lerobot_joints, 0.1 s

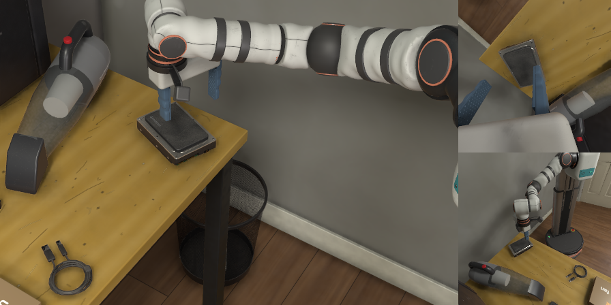R joints 17 60 78 57 -101 64, 374 -523 115, 0 -1 -100, 96 28 -1, 96. Torso joints 731. Camera 661 453 992, -28 -66 -69, -94 35 4
{"j1.pos": 16.5, "j2.pos": 59.8, "j3.pos": 78.4, "j4.pos": 56.7, "j5.pos": -100.6, "j6.pos": 63.5, "grip.pos": 100, "t1.pos": 731.3}

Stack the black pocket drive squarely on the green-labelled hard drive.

{"j1.pos": 16.7, "j2.pos": 59.9, "j3.pos": 78.2, "j4.pos": 57.4, "j5.pos": -100.7, "j6.pos": 63.3, "grip.pos": 100, "t1.pos": 731.3}
